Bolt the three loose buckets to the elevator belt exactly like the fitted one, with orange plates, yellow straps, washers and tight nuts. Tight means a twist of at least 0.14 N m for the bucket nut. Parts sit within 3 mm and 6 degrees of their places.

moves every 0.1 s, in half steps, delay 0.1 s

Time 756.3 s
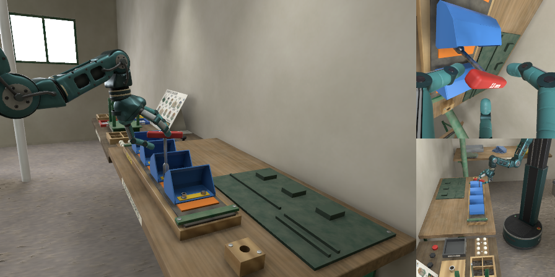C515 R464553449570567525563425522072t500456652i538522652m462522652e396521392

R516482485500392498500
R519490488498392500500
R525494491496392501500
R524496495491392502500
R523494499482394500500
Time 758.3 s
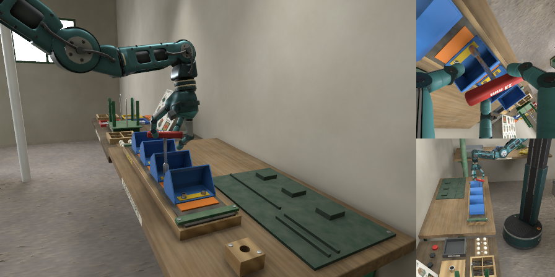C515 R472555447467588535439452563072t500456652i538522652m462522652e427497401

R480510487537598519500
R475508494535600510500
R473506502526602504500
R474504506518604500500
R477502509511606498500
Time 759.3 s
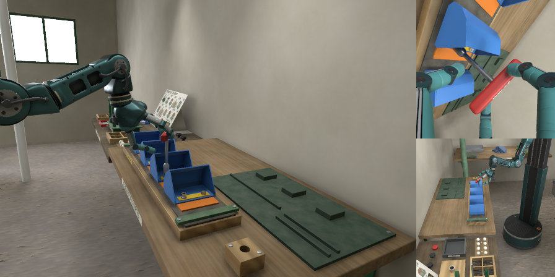C515 R464556450571567523563425520072t500456652i538522652m462522652e395522390

R501494525500606516500
R503492523506604528500
R508490520513600534500
R513490515520600537500
R516488512529598535500
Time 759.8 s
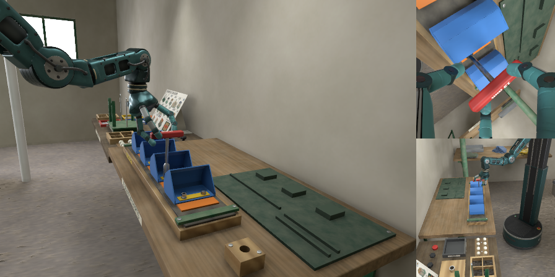C515 R464555454550581470568441456072t500456652i538522652m462522652e407507409

R519488508536596531500
R507496504519546515500
R491504494487468493500
R480510489471418475500
R478512487471404465500
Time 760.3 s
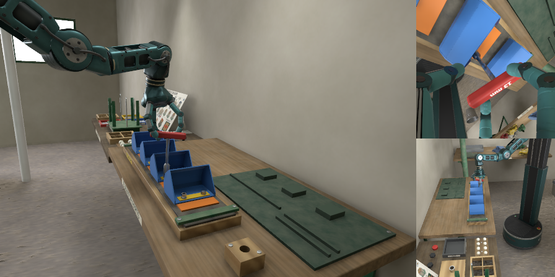C515 R465554455531589465558454433072t500456652i538522652m462522652e417497412

R484510482478400462500
R491506475485398466500
R500498471492398472500
R504486472499396479500
R509478477501394488500
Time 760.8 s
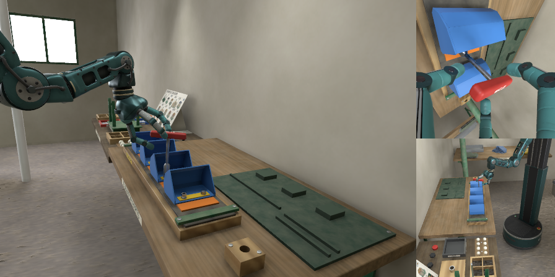C515 R464554449572567515566426513072t500456652i538522652m462522652e396521392

R510476482501392496500
R514482485500392500500
R520488486500392500500
R523492491498392500500
R524496493492394500500
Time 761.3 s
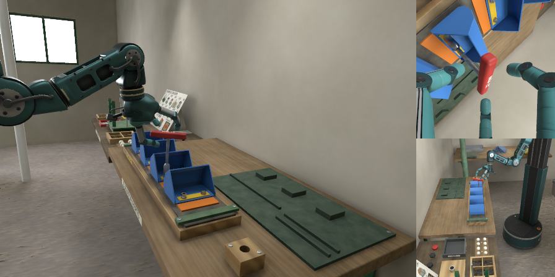C515 R467550446527566570524425562072t500456652i538522652m462522652e405521382

R525496498482394500500
R522492503472396498500
R521490509465398490500
R518490512463400481500
R513506515463402473500
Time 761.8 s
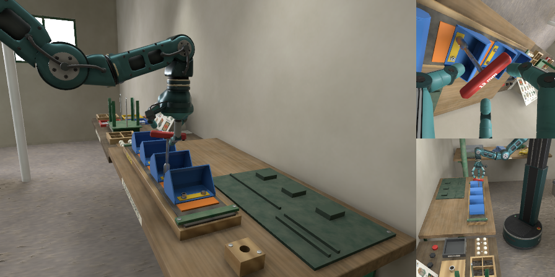C515 R472549446472581552460441571072t500456652i538522652m462522652e424505392

R508528518467404466500
R505532513476428470500
R501518506489468485500
R500506500499494496500
hold
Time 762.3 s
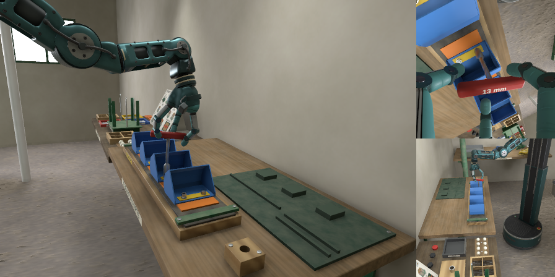C515 R474554448470594514415467542072t500456652i538522652m462522652e425495405

hold
R495504495508528510500
R489508487520568527500
R486512482531596534500
R482512481538604529500
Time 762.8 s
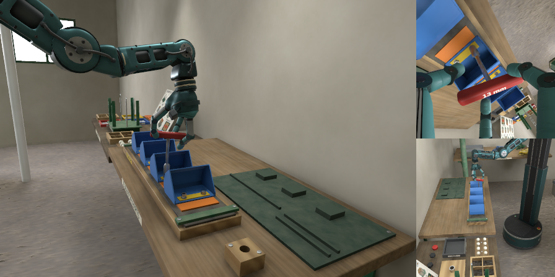C515 R472555447468586540446449567072t500456652i538522652m462522652e426500398

R478510487539606519500
R475508492537606510500
R471506500528608504500
R472502508516610500500
R476500513509608498500
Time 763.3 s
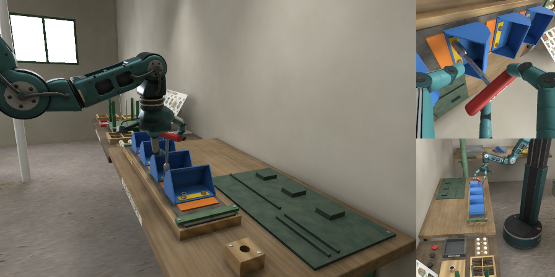C515 R466556446525567570522426564072t500456652i538522652m462522652e404522382

R482502514502606498500
R488502516500604500500
R492500519500604500500
R493498521501606504500
R494496525501608513500
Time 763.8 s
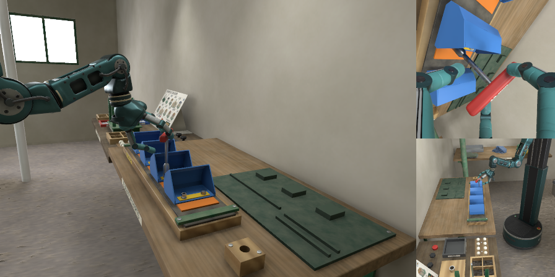C515 R464556449570566526562425523072t500456652i538522652m462522652e395523387

R500494527501610523500
R507492524507610532500
R512490521516608538500
R515488514528604539500
R516488510537604535500
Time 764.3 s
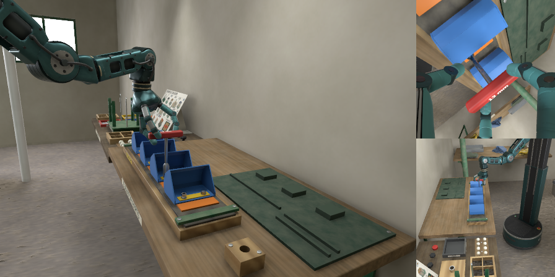C515 R465555455543584467565445447072t500456652i538522652m462522653e409504411

R519488504543602528500
R516490502537584519500
R500500500505512503500
R482508496474438488500
R477512495461406475500
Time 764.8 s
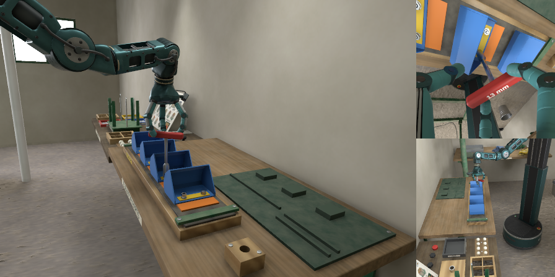C515 R467553455512595471535468412072t500456652i538522652m461522653e420497409

R477514491462402469500
R483508484471402467500
R489504477479400465500
R494494472489398467500
R498484473494396472500
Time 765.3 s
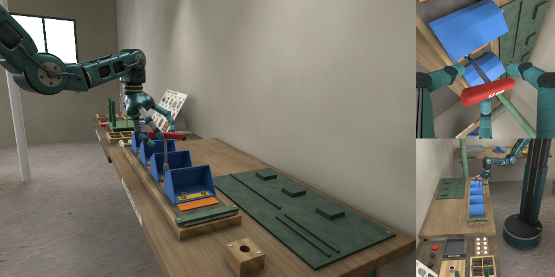C515 R464555452565574485572433481072t500456652i538522652m462522652e404510406

R504480474498394481500
R509480477500394490500
R515484481501392496500
R518490486500390500500
R521496488500390502500
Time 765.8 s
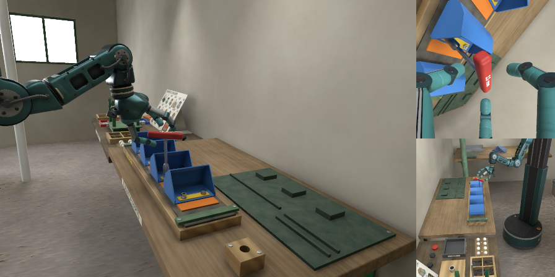C515 R466550447549566557543425550072t500456652i538522652m462522652e399523383

R523498491496392501500
R524496495489392502500
R523494499480392499500
R524492503471396493500
R521490509462400487500
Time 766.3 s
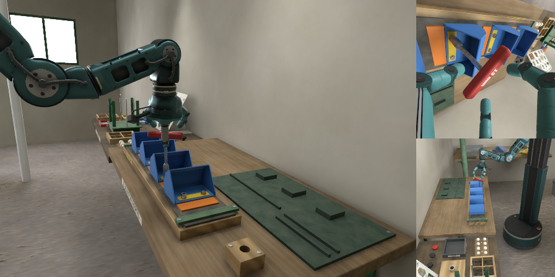C515 R470549446487574567486432572072t500456652i538522652m462522652e417513387

R511488515454406475500
R498488516449418462500t500503500i497498500m503498500
R478486517441446443500t500505500i496498500m504497500
R463484516443472434500t500505500i496498500
R471490510465490455500t500504499i495497499m505497499
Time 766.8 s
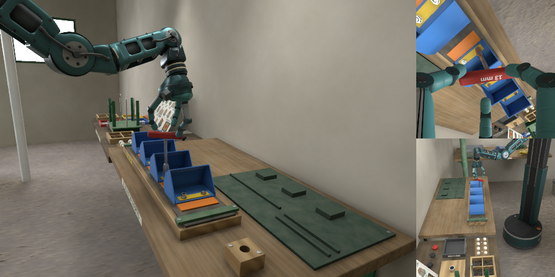C515 R470547448487599510423484561065t500459653i536521652m464520653e421499406

Rt500513496i484491495m516491495
Rt500504499i495497499m505497499
Rt500497501i503502501m497502501
R502502498500500500500
Rt500498502i503501502m498501502
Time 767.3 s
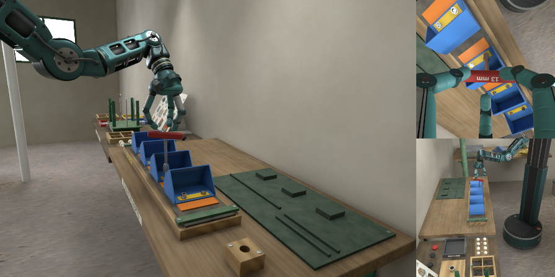C515 R469546448500600500420500560053t500464652i530517651m470517651e413502410

R492502500500502500500t500506501i495497501m506497501
R490510498500504500500t500512500i490494500m510494500
R495520497500504500500t500513500i489494500m511494500
R500530498t500513500i489494500m511494500
R502530498t500512500i490494500m511494500
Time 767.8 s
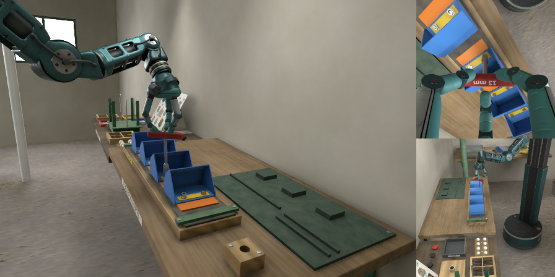C515 R467549448500600499422501562034t500475653i522513653m478513653e412503409

R500524500t500502499i499499499m502499499
R498516500t500503497i495497496m509495494
Rt500503497i494497496m512493493
Rt500507497i491495496m515491493
Rt500507497i490495496m516491493
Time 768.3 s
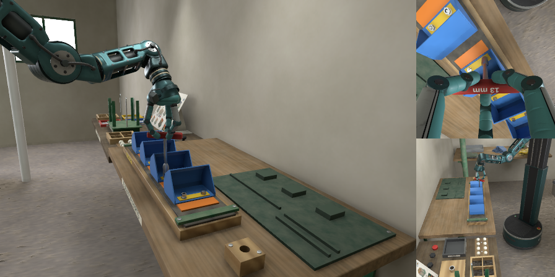C515 R467553448500600499422501562024t500481651i517510651m480511652e412504408

R500502502500504500500t500508497i489495496m517490492
R500500502500510500500t500508497i489495495m518489491
R499500504500518500500t500508497i489495495m518490492
R499502506500528500500i490496495m517490492
R499502506500528500500t500504499i492498497m515491494
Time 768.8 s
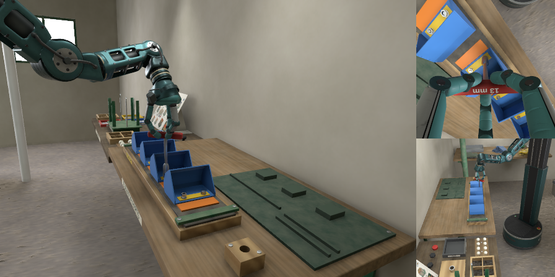C515 R467553448500600500431500572020t500485650i515508651m480512653e413501410

R499502504500522500500i491497496m517490492
R500502502500512500500t499504498i489497495m519489490
Rt499506497i487497494m521488489
R500502500498502502500t499506497i487497494
Rt499505498i487498495
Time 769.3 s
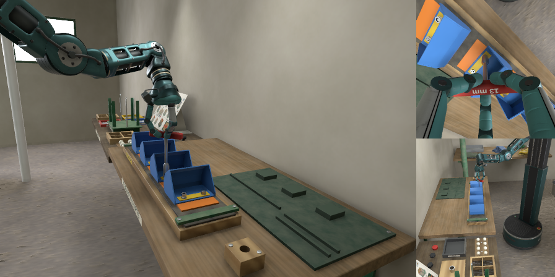C515 R467553449500600500438500579019t500486650i514508650m479512653e414499412

Rt499504498i487498495
R500502500500500500500t499504498i487499495
R498502500500504500500t499504498i487499495m522488489
R498502500500512500500t499504498i487500495m522488489
R498502502500516500500t499504498i487500495
R500502502500516500500t499504498i487500495m522488488
